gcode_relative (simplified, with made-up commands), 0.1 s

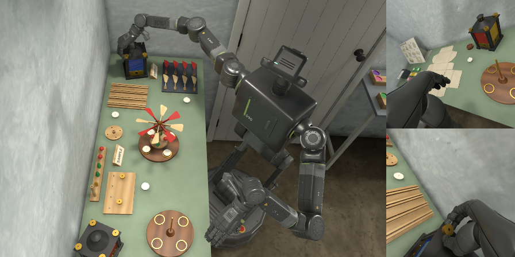R 159 -827 177, 0 0 -100, 96 -27 0, 15, tips 15 33 123, 24 64 125, 6 62 124, -9 40 63, -21 39 57. L 484 202 286, 0 0 -100, -100 0 0, 96, tips 15 12 123, 21 -106 124, 4 -106 125, -13 -107 122, -28 -104 102. Base. Camera 939 375 1521, -45 -37 -81, -74 67 10

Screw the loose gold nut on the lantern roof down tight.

T1 G91 G1 X0.6 Y0.2 Z0.2 A-0.3 B-0.4 C-7.9 S0.2
T1 M100 (thumb) 0.2 1.6 -0.7
T2 G91 G1 X-0.4 Y0.0 Z0.2
